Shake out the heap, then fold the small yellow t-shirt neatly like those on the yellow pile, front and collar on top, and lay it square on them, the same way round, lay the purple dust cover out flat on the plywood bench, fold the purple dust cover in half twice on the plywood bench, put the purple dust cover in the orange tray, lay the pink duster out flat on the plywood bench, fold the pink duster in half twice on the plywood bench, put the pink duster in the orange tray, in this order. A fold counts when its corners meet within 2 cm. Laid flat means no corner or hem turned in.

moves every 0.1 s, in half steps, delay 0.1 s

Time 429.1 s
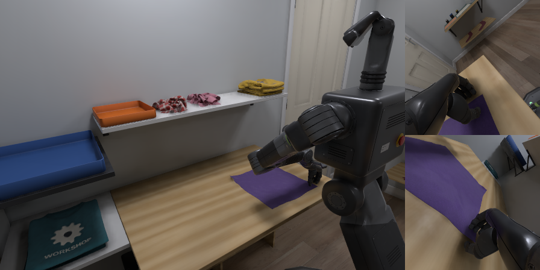C520 R607679578486599508414492449030t515524624i521569626m504569626r488569622l473572609e681606537 L644679515499600499414498448031t514477624i521431625m504430625r488430622l473429610e558617464

R494502494t500511498i500493498m500496499r500496500l500496500 L493502496t502487497i500505499m500503499
R494502494t501517496i499491498m500495499 L493502496t502483496i500508499m500505499r500503500
R494500494t501511497r500496500l500496500 L493502493t501489497r500502500l500502500
R494498494t501509497i500495499m500496499r500494500l500494500 L493500493t501492498i500506499m500503500r500503500l500502500
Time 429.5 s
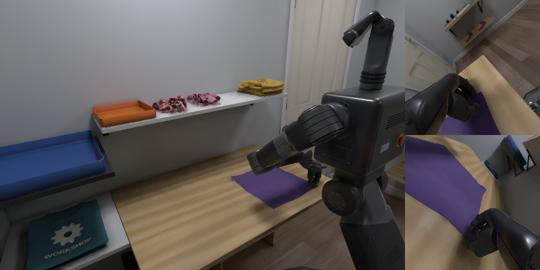C520 R607679578486599508414492449015t515534622i521562624m504565625r488566622l473568609e681606537 L643680515499600499415499448016t516465622i521435624m504433624r488435622l473433610e557617464

R494496494t501506498i500495499m500497499l500494500 L493500493t500498500m500503500r500503500l500503500
R494500494m500497499r500496500 L494500494t500496499i500504499m500503500r500503500l500503500
R494502494r500497500l500497500 L494500494t500499500r500503500l500503500
R494502494t500503500i500497499m500498500 L494498494t500496499i500503500m500503500l500503500
